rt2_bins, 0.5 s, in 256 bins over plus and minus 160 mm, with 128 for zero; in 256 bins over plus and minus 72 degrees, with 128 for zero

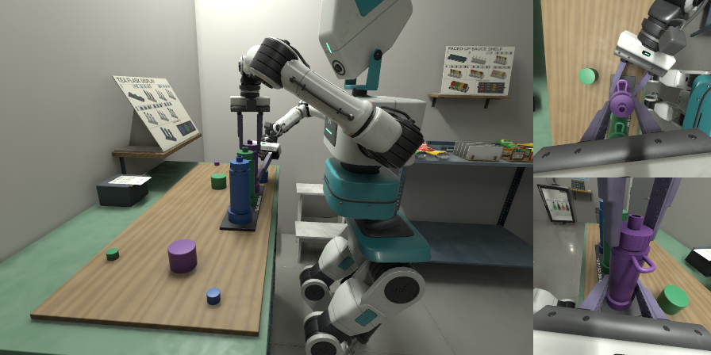R 402 -82 80, 30 81 -50, 94 -34 0, 57. L 403 -80 193, 0 0 -100, -97 -23 0, 50. Base. Camera 296 815 394, 5 -94 -33, -100 -6 2

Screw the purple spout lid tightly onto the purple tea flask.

0 128 128 128 128 128 128 165 128 128 128 129 128 24 167 128 128 128
